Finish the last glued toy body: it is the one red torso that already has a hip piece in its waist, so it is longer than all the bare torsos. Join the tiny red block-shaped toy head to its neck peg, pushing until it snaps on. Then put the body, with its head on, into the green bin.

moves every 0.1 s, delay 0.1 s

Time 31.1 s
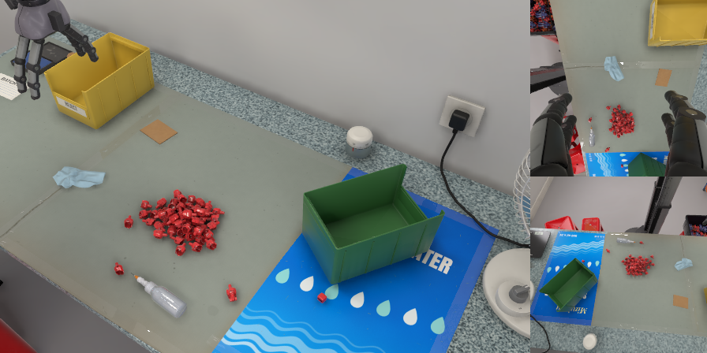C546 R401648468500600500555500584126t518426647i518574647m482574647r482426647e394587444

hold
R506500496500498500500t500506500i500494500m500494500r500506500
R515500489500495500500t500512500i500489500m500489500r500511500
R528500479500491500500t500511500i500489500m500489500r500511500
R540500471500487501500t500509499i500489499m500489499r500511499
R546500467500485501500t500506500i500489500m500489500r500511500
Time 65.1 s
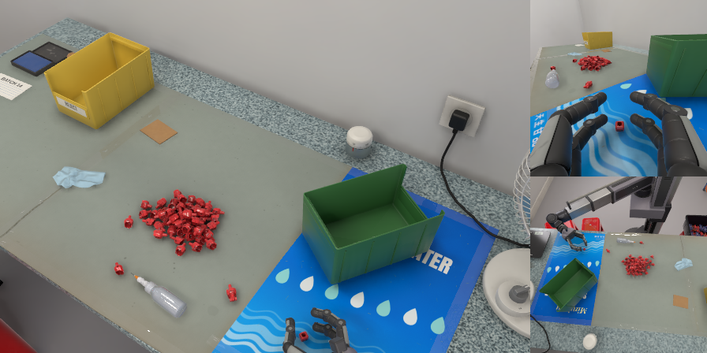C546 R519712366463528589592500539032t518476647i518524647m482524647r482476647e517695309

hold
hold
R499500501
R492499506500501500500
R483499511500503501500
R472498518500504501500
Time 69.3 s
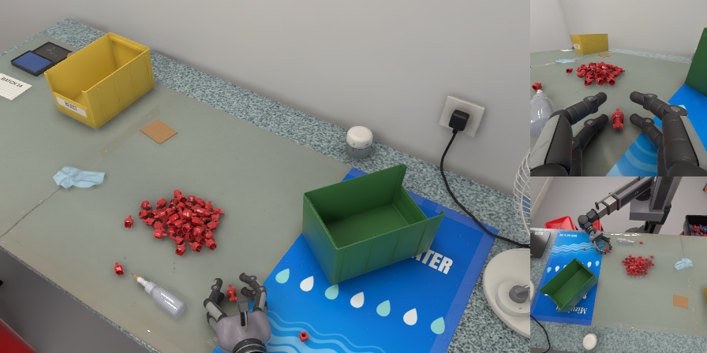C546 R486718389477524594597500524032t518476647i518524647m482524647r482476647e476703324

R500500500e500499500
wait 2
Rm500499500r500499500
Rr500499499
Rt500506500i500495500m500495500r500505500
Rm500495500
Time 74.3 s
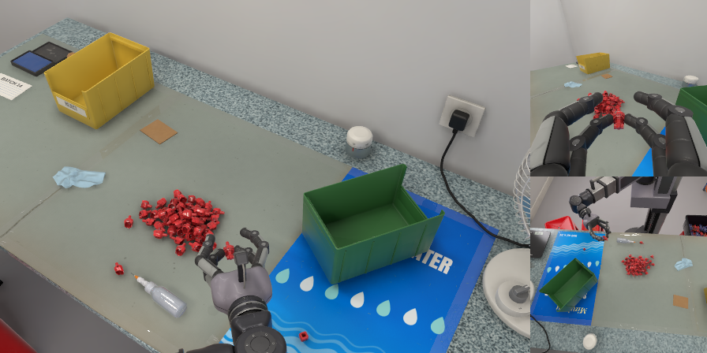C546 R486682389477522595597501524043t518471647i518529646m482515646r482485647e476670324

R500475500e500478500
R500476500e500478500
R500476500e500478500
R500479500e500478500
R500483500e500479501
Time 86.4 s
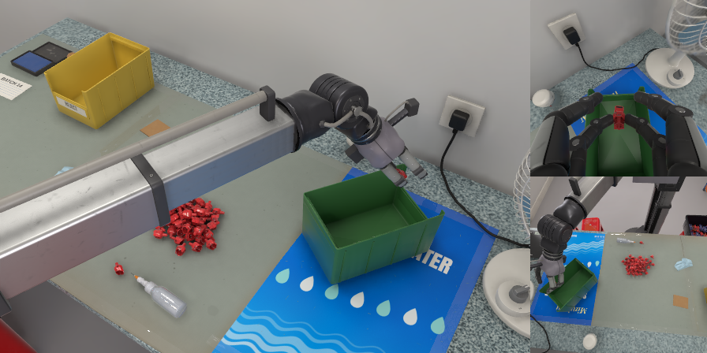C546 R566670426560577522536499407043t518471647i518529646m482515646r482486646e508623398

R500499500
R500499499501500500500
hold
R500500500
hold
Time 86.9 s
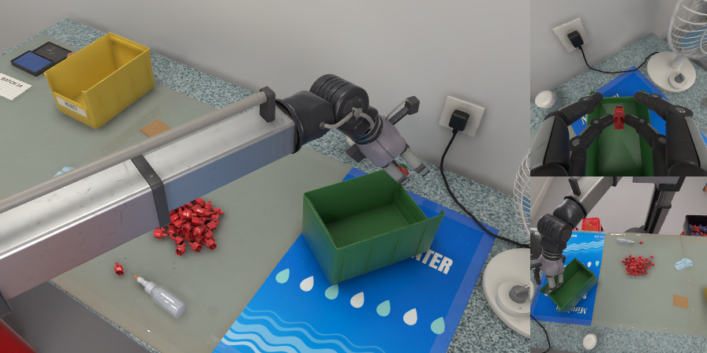C546 R566670426560576523536500407043t518471647i518529646m482515646r482486646e508623397

R500503500
R500508500e500508500
R500515500e500514500
R500520500e500520500
R500525500e501522501
R500529500e503522502
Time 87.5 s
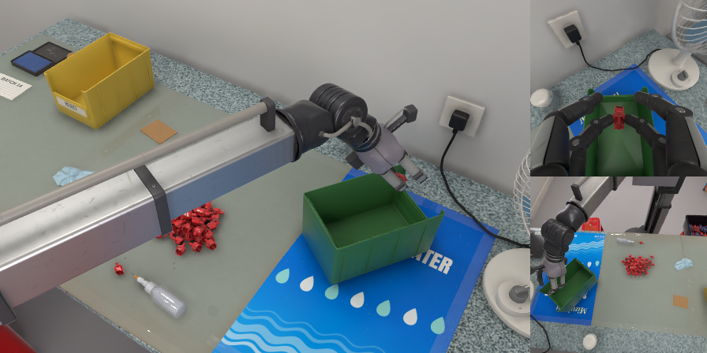C546 R566677426560576523536500407043t518471647i518529646m482515646r482486646e508631397

R500529500e503523501
R500527500e501522501
R500525500e500522500
R500525500e500522500
R500527500e500522500
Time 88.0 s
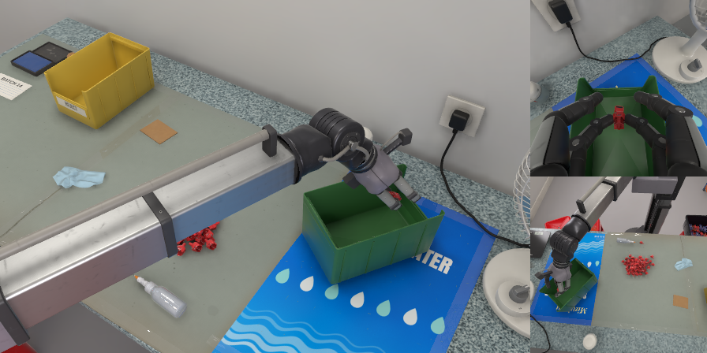C546 R566690426559577523536500407043t518471647i518529646m482515646r482486646e509644397

R500526500e501522500
R500527500e501522500
R500527500e501522500
R500527500e501522500
R500525500e500522500
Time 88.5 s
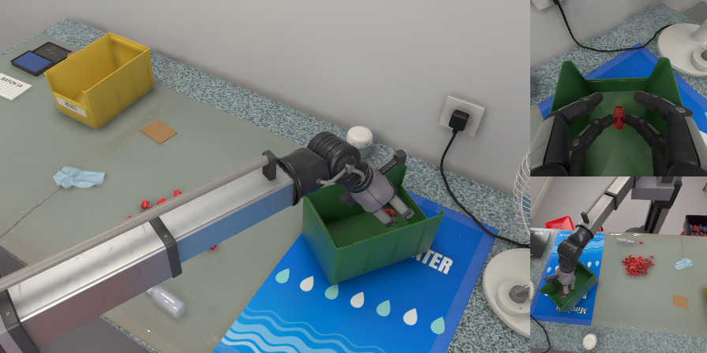C546 R566703426559578523536500407043t518471647i518529646m482515646r482486646e509656398

R500525500e500522500
R500526500e500522500
R500524500e499522500
R500518500e497521499
R500511500e497513499
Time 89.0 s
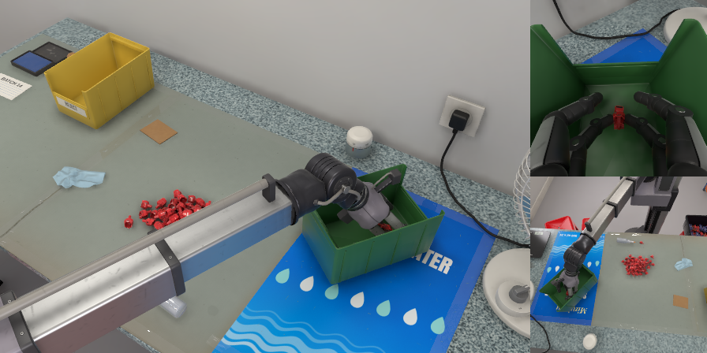C546 R566715426560577523536500407043t518471647i518529646m482515646r482485646e508668397

R500504500
hold
R500500500
hold
hold
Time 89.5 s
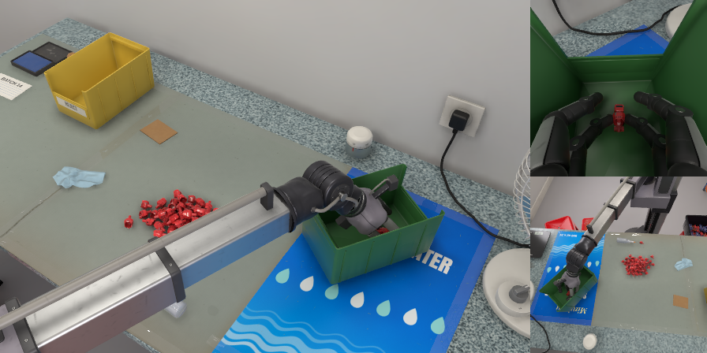C546 R566716426560576523536500407043t518471647i518529646m482515646r482485646e508669397

Rm500508500r500491500
Rm500508498r500492498
Rr500492498
Rm500510499r500490499
Rm500510501r500490501
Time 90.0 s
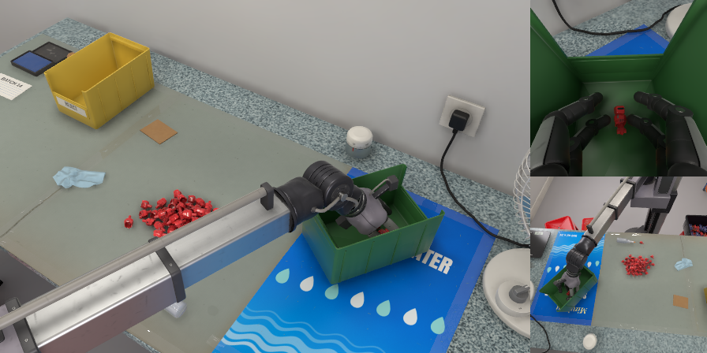C546 R566716426560576523536500407043t518471647i518529646m482522645r482478645e508669397

Rm500507502r500493502
hold
Rr500500501
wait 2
R500499500
R500495500e500495500
R500488500e500488500
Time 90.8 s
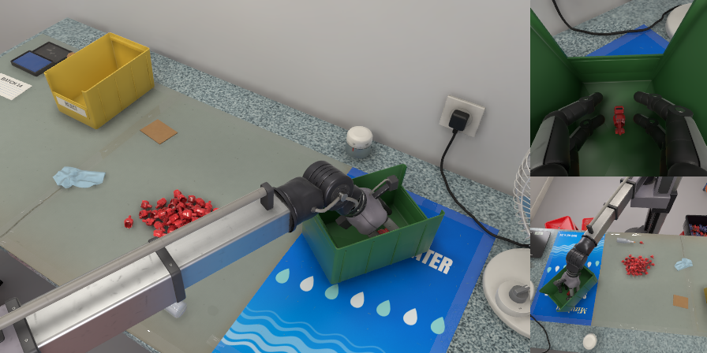C546 R566716426560576523536500407043t518471647i518529646m482530647r482471647e508669397

R500481500e500481500
R500477500e499479500
R500472500e497478499
R500471500e496477499
R499472500e497478499
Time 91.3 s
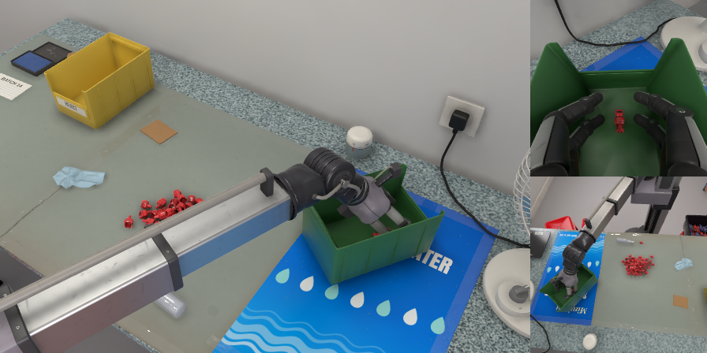C546 R566705426561575524536500407043t518471647i518529646m482530647r482471647e507657397

R500475500e499478500
R500474500e499478500
R500474500e500478500
R500473500e499478500
R500474500e499478500
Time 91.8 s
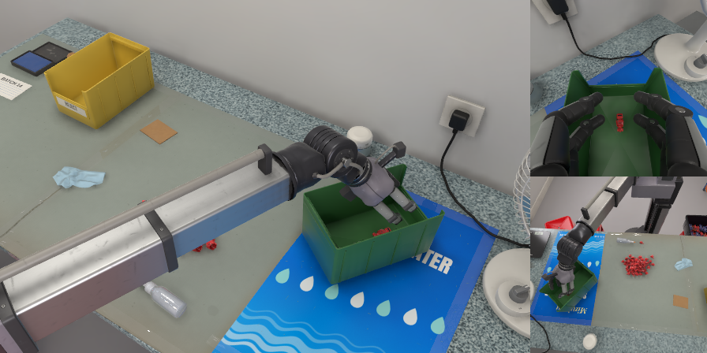C546 R566692426562575524536500407043t518471647i518529646m482530647r482471647e507645397

R500474500e500478500
R500475500e500478500
R500475500e500478500
R500475500e500478500
R500478500e501478500
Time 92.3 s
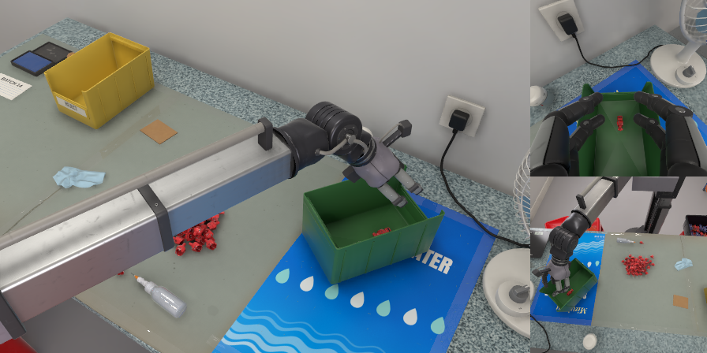C546 R566680426562575524536500407043t518471647i518529646m482530647r482471647e507632397

R500483500e503481501
R500490500e502489500
hold
hold
hold
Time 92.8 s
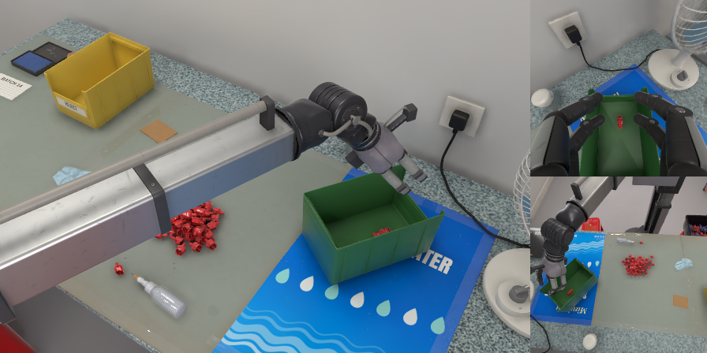C546 R566674426560576523536500407043t518471647i518529646m482530647r482471647e508627397

hold
hold
hold
hold
hold
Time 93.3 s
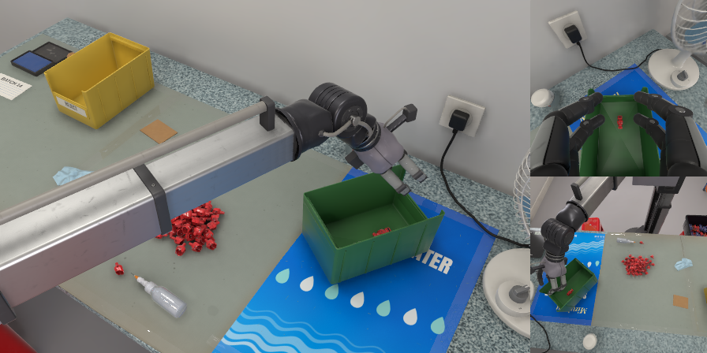C546 R566674426560576523536500407043t518471647i518529646m482530647r482471647e508627397

hold
hold
hold
hold
hold
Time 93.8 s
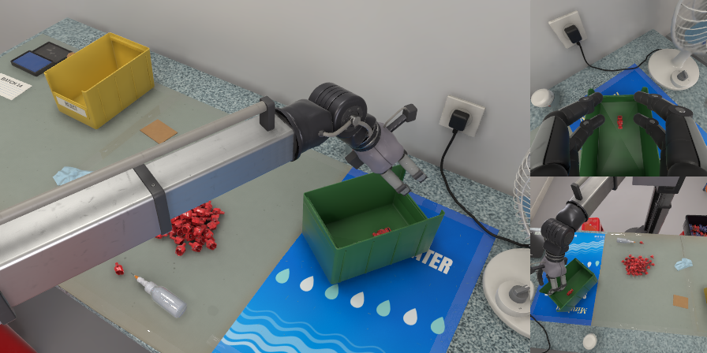C546 R566674426560576523536500407043t518471647i518529646m482530647r482471647e508627397

done
